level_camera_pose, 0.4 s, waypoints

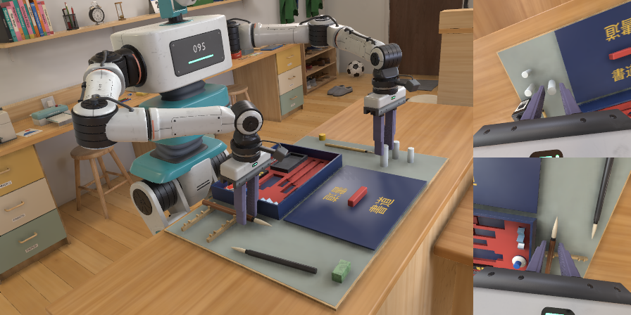R -46 522 824, -12 99 9, -64 0 -76, 31. L 358 490 1041, 0 100 0, -78 0 -62, 38. Base. Camera 554, -6 41 91, 99 14 0
R488631456488599509436500424031 L590623510500600500422500438038 B500500500

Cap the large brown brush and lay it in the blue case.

R488630456488599509436500424000 L590623510500600500422500438000
